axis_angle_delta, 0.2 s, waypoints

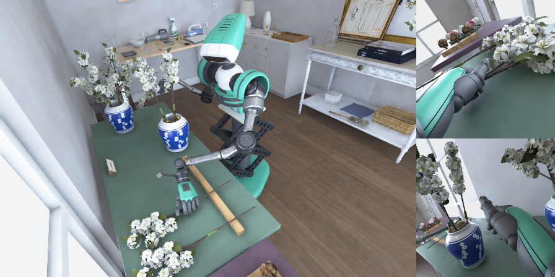R 360 -287 1006, 2 92 -39, 93 12 35, 0, tips 64 96 79, 23 64 95, 5 66 100, -12 62 95, -30 56 82. L 638 437 748, 25 30 -92, -9 -94 -33, 0, tips 60 -98 79, 23 -60 90, 5 -50 74, -12 -47 70, -29 -48 68. Base. Camera 786 1019 1591, -37 -71 -60, -85 52 -9

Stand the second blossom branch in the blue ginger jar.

right position: 0.0 0.0 0.0; thumb: 0.0 0.0 0.0; index: 0.0 0.0 0.0; middle: 0.0 0.0 0.0; ring: 0.0 0.0 0.0; little: 0.0 0.0 0.0
left position: 0.1 -0.1 1.0; rotation: -0.52 -0.67 0.54 1.9; thumb: -0.5 -0.2 -0.1; index: 0.0 0.1 -0.1; middle: 0.0 0.0 -0.2; ring: 0.0 0.0 -0.2; little: 0.0 0.0 -0.1
base: 0.0 0.0 0.0
